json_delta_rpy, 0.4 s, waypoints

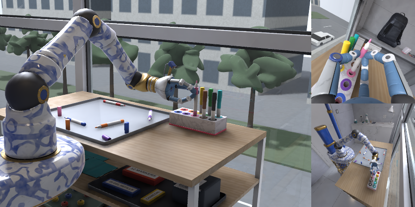R 642 -98 917, 31 -95 -8, -95 -30 -9, 7, tips 0 -15 145, 9 7 142, -2 7 143. Base. Camera -383 -937 1222, 68 69 -25, 71 -70 2

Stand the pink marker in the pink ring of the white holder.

{"arm": {"position": {"x": 0.1, "y": 0.2, "z": -7.3}, "rotation": {"roll": 0.0, "pitch": 0.1, "yaw": 0.0}, "grip": 0.03, "thumb": {"thumb_x": 0.0, "thumb_y": 21.2, "thumb_z": -12.0}, "index": {"index_x": -15.0, "index_y": -11.2, "index_z": -11.0}, "middle": {"middle_x": 17.0, "middle_y": -16.5, "middle_z": -15.9}}, "base": {"forward": 0.1, "left": 0.3, "turn_left": 0.0}}
